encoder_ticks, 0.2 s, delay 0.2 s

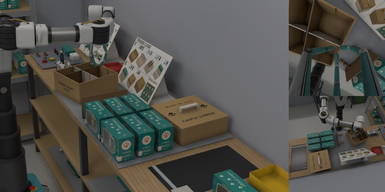R joints 87 16 -87 78 -93 91 -33, 539 57 201, -1 2 -100, 9 -100 -2, 23, tips 0 -18 199, 15 9 200, -16 9 200. Torso joints 419. Base. Camera -395 -2048 1044, 46 79 -41, 86 -50 1
3041,2229,1055,2939,990,3078,1671,23,0,-18,199,15,9,200,-16,9,200,419,0,0,2048

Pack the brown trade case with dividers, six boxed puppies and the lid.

3043,2466,1065,3095,998,3091,1656,23,0,-18,199,15,9,200,-15,9,200,419,0,0,2048
